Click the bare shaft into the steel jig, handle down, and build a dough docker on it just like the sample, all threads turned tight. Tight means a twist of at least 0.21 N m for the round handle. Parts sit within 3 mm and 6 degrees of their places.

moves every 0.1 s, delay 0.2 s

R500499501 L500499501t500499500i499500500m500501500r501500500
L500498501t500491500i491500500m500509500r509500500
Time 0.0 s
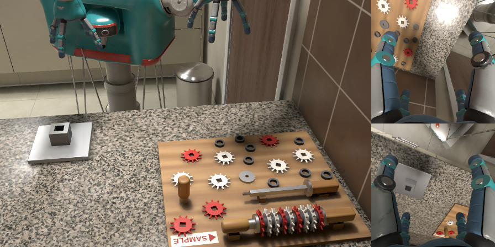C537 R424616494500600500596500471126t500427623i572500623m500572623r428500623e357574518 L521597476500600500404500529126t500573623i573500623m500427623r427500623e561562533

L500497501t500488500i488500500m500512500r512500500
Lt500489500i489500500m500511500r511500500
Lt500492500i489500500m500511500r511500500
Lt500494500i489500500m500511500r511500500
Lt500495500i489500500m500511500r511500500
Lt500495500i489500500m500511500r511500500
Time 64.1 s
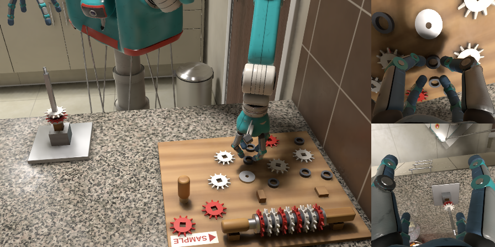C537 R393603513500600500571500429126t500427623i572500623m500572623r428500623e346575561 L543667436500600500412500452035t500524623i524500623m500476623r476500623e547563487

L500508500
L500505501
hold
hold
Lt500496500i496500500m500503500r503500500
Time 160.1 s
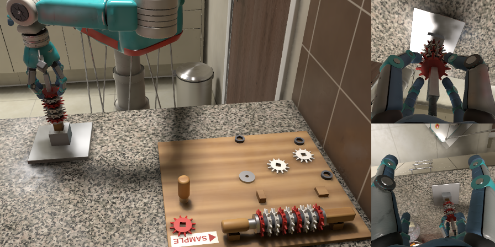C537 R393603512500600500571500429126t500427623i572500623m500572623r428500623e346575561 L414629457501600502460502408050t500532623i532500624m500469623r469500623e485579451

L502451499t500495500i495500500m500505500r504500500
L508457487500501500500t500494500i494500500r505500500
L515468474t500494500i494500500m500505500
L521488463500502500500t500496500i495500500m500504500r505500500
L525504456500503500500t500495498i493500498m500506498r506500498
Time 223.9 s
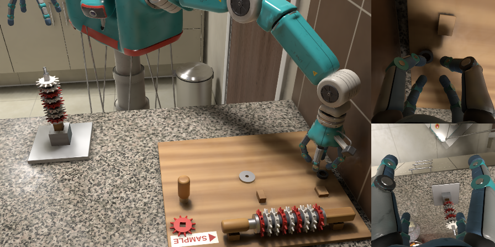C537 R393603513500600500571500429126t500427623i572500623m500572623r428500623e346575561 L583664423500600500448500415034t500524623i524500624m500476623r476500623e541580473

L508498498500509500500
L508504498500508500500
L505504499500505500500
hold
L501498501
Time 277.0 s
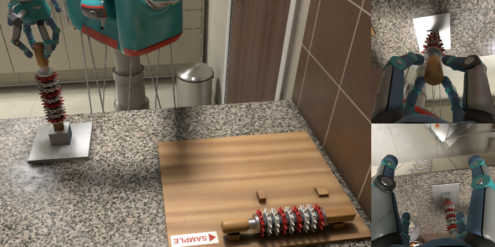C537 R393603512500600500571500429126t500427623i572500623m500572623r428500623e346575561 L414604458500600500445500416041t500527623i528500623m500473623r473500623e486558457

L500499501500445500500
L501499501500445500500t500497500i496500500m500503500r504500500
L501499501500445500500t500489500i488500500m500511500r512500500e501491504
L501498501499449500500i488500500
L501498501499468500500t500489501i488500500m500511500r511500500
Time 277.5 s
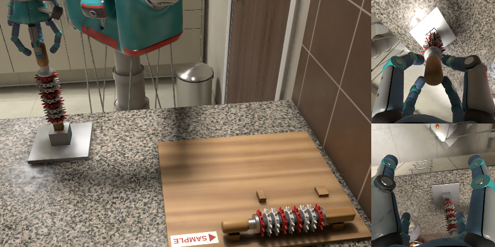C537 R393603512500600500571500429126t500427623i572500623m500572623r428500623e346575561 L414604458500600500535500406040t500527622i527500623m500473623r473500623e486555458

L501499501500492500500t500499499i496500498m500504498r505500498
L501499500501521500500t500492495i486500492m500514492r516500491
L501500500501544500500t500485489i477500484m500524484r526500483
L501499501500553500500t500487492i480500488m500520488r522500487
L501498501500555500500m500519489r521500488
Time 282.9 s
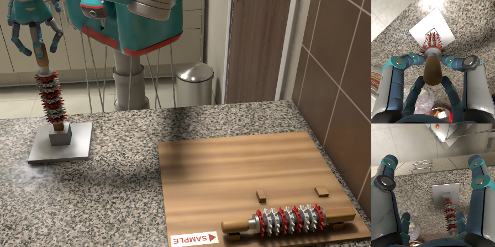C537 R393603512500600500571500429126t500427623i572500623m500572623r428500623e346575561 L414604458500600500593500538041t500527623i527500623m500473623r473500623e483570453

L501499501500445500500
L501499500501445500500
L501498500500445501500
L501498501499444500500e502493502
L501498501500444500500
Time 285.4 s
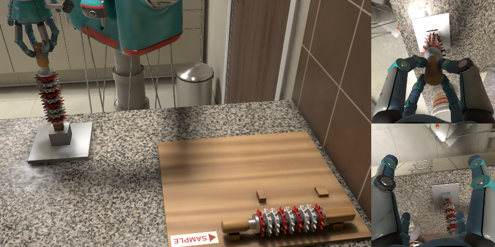C537 R393603512500600500571500429126t500427623i572500623m500572623r428500623e346575561 L414604458500600500572500431025t500518623i519500623m500480624r480500624e486553459

L501499501500550500500t500486492i481500489m500521488r522500487
L501498501500555500500t500487493i483500490e500504498
L501497502500556500500i483500491m500519490r520500489
L501497502500556500500
L501497502500555500500t500485492i480500489m500522488r523500487
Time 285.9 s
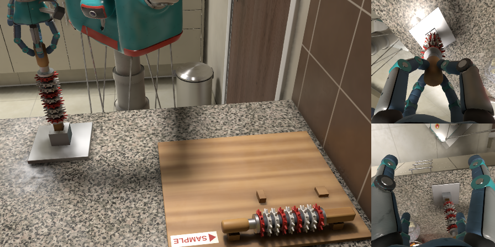C537 R392603512500600500571500429126t500427623i572500623m500572623r428500623e346575561 L414605458500600500510500400022t500517622i517500621m500482622r482500622e486556458

L501497502500555500500t500483490i478500486m500525485r526500484
L501497502500556500500t500481489i475500485m500527483r528500482
L501497502500556499500e499503499
L501497502500555499500
L501497502500555500500
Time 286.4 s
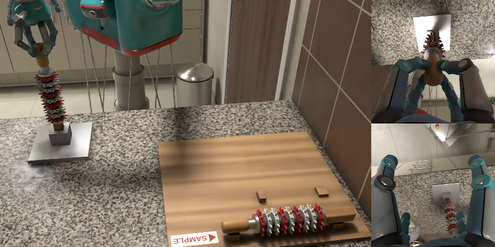C537 R392603512500600500571500429126t500427623i572500623m500572623r428500623e346575561 L414605458500600500419500441021t500517622i517500621m500482622r482500622e485560456

L502497502500555500500
L502497502500556500500
L502497502500556500500
L502497502500556500500e499503499
L502497502500555499500
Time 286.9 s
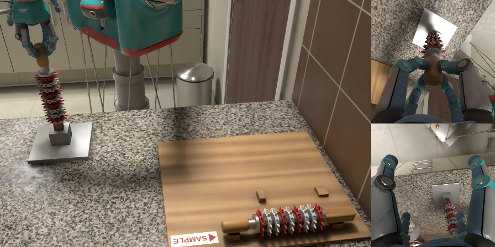C537 R392603512500600500571500429126t500427623i572500623m500572623r428500623e346575561 L414605458500600500405500530021t500517622i517500621m500482622r482500622e485563455

L502497502500555499500
L502497502500555500500
L502497502500555500500
L502497502500556499500
L502497501500555499500e499503499
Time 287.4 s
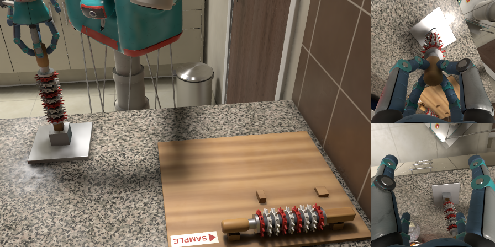C537 R392603512500600500571500429126t500427623i572500623m500572623r428500623e346575561 L414605458500600500478500598021t500517622i517500621m500482622r482500622e484566454

L502497501500555500500
L502497501500555500500
L502498501500556500500
L501497501500555500500
L501497501500543500500t500484490i479501487m499524485r525501485
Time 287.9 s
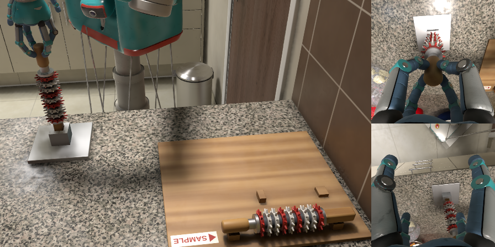C537 R392603512500600500571500429126t500427623i572500623m500572623r428500623e346575561 L414605458500600500574500568021t500517622i517500621m500482622r482500622e484569453

L501497501500521500500t500488493i484501491m499519489r520501489
Lm499519489
Lm499519489r520501489
Lm499519489r520501489
hold
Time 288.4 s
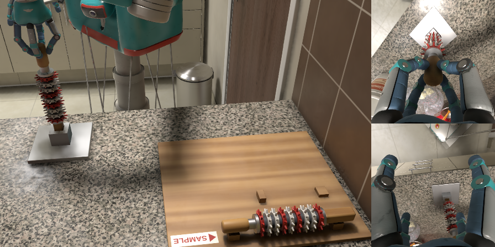C537 R392603512500600500571500429126t500427623i572500623m500572623r428500623e346575561 L414605458500600500599500515022t500517622i517500622m500482622r482500622e483571453

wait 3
Lt500493497i491500496m500510495r510500495
Lt500499500i499500500m500501500r501500500
Lt500502500i501500500m500499500r499500500
L501497501t500503500i503500500m500498500r498500500
Lt500504499i504500499m500497499r497500499
Lt500506500i507500500m500494500r494500500
Lt500506501i507500501
Lm500495501r495500501
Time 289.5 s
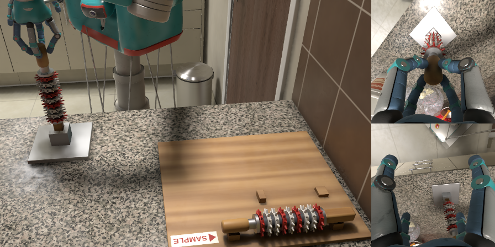C537 R393603512500600500571500429126t500427623i572500623m500572623r428500623e346575561 L414604458500600500599500515028t500521622i520500622m500479622r479500623e483571453

Lt500503501i503500501
hold
L501499501499488500500
L501499501499466500500i501500500m500499500e502493502
L501498501500450500500
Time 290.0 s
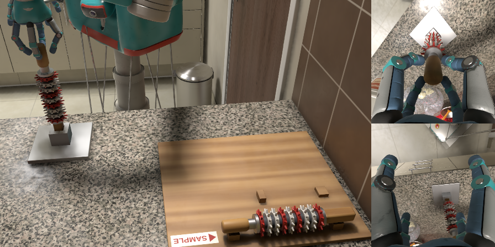C537 R393603512500600500571500429126t500427623i572500623m500572623r428500623e346575561 L414604458500600500599500517040t500527623i527500623m500473623r473500623e483571453

L500498501500445500500
L500498501500445501500
L501499501500445501500
L502499500500445500500e503492502
L501498500500445500500
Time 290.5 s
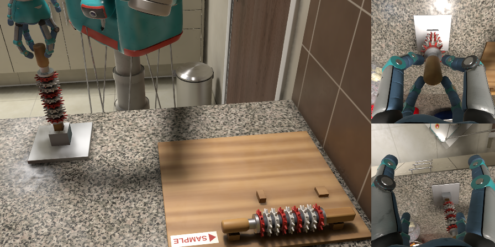C537 R393603512500600500571500429126t500427623i572500623m500572623r428500623e346576561 L414604458500600500554500584041t500527623i527500623m500472623r473500623e484568453

L500498501500444500500
L500499501500445500500
L501498501499446501500
L501499501499445501500
L501499501500445500500e502491503
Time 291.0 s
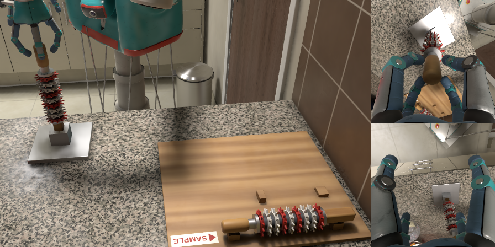C537 R393603512500600500571500429126t500427623i572500623m500572623r428500623e346575561 L414604458500600500454500589041t500527623i527500623m500472623r473500623e484565454

L501498501500445500500
L501498501500444500500
L501499500500444500500
L501498500499445501500
L501498501499445501500
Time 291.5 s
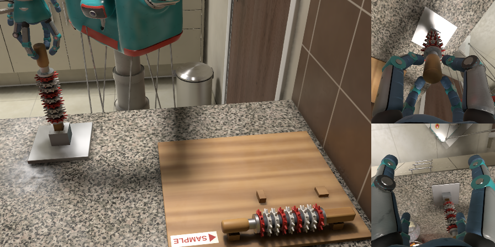C537 R393603513500600500571500429126t500427623i572500623m500572623r428500623e346575561 L414604458500600500400500494041t500527623i527500623m500472623r473500623e485561456

L501499501500445500500
L500499501500445500500e500492503
L500498501500445500500
L501498501500445500500
L501499500500445500500
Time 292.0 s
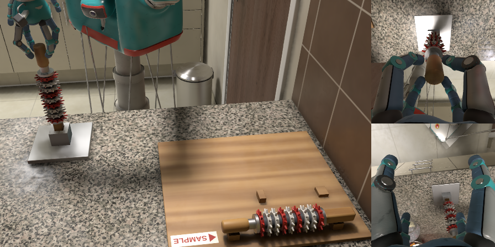C537 R393603512500600500571500429126t500427623i572500623m500572623r428500623e346575561 L414604458500600500445500416041t500527623i527500623m500472623r473500623e486558457

L501499500499444500500
L501499501499445500500t500492500i492500500m500508500r509500500e501491504
L501498502500445501500t500488500i489500500m500511500r512500500
L500498501500457501500t500488500i489500500m500512500r513500500
L501499500500480500500t500497499i497500499m500504499r504500498
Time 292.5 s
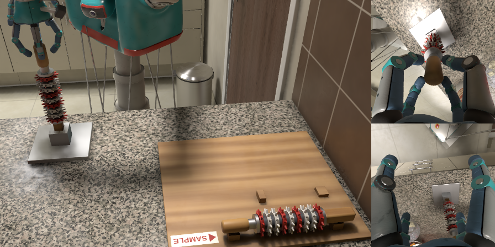C537 R393603512500600500571500429126t500427623i572500623m500572623r428500623e346575561 L414605458500600500545500411039t500526623i526500623m500473623r474500623e486555458

L501499501500508500500t500493495i489500494m500511494r514500492
L501499501500534500500t500486490i480500487m500521486r523500484
L501499501500550500500t500487492i482500489m500520488r522500487
L501498501500555499500i484500491m500518490r520500489
L501497502500555499500t500488494e499504498
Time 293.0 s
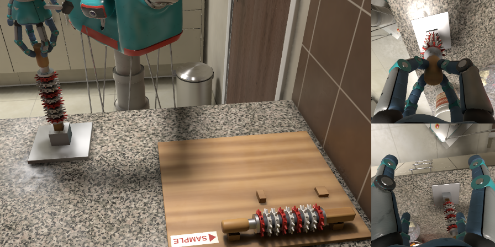C537 R392603512500600500571500429126t500427623i572500623m500572623r428500623e346575561 L414605458500600500558500418022t500517622i517500621m500482622r482500623e486554458

L501497502500555500500t500487493i483500490m500519489r521500488
L501497502500555500500
L501497502500556500500t500485492i480500488m500522487r524500486
L501497502500556500500t500483490i477500486m500524485r527500483
L501497502500556500500t500482490i476500485m500526484r528500482e500504499
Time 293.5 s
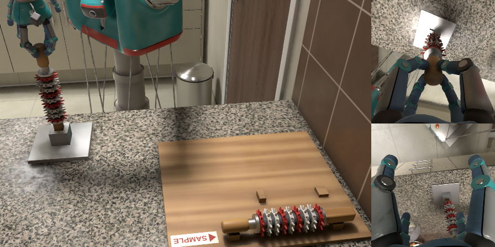C537 R392603512500600500571500429126t500427623i572500623m500572623r428500623e346575561 L414605458500600500460500409022t500517622i517500621m500482622r482500622e485558457

L501497502500555500500
L502497502500555500500
L502497502500555500500
L501497502500555499500
L502497502500555499500e499505498
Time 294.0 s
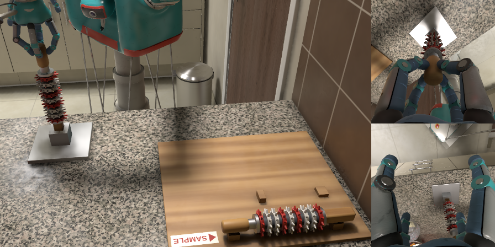C537 R392603512500600500571500429126t500427623i572500623m500572623r428500623e346575561 L414605458500600500401500490021t500517622i517500621m500482621r482500622e485561456

L502497502500555500500
L502497502500555500500
L502497502500555500500e499504499
L502497502500556500500
L502497502500555500500
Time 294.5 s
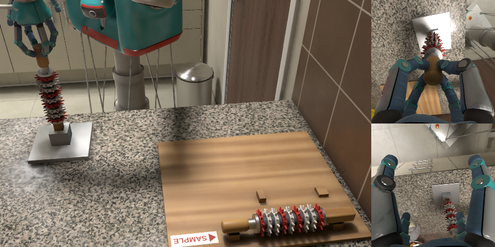C537 R392603512500600500571500429126t500427623i572500623m500572623r428500623e346575561 L414605458500600500440500580021t500517622i517500621m500482622r482500622e485565454

L502497502500556499500
L502497502500556499500
L502497501500555500500e499503499
L502497501500555500500
L501497502500555500500t500485491i479501488m500523486r524501485
